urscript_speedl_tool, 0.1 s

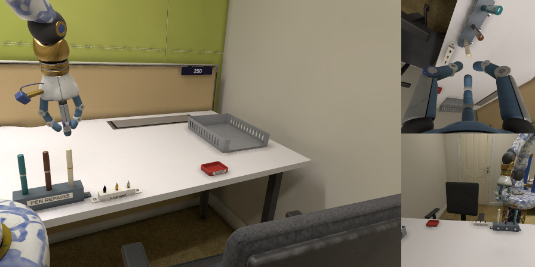R -326 271 723, 0 98 21, -51 -18 84, 23, tips 0 -20 146, 17 9 146, -17 9 146. Base. Camera 495, 3 34 94, 100 -9 0

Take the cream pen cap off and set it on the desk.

speedl(in_tool([0.008, 0.008, 0.088, 0.48, 0.27, 0.00]), a=5)
rq_move(209)
set_thumb([0.000, 0.000, 0.000])
set_index([0.000, 0.000, 0.000])
set_middle([0.000, 0.000, 0.000])
set_base([0.000, 0.000, 0.00])
